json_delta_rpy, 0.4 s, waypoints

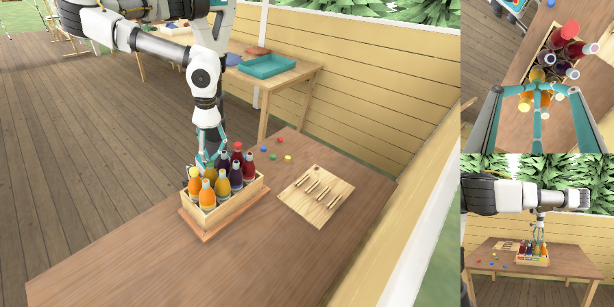R 524 -336 230, 0 0 -100, 99 13 0, 8, tips 0 -11 200, 9 5 200, -9 5 200. Base. Camera 1005 -591 721, -62 44 -66, 57 82 2

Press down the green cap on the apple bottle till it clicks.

{"arm": {"position": {"x": -0.4, "y": -0.2, "z": 1.5}, "rotation": {"roll": 0.0, "pitch": -0.3, "yaw": 0.0}, "thumb": {"thumb_x": 0.0, "thumb_y": -0.2, "thumb_z": -0.4}, "index": {"index_x": -0.7, "index_y": -0.1, "index_z": 0.1}, "middle": {"middle_x": -0.9, "middle_y": 0.6, "middle_z": -0.3}}, "base": {"forward": 0.2, "left": -0.5, "turn_left": 0.0}}
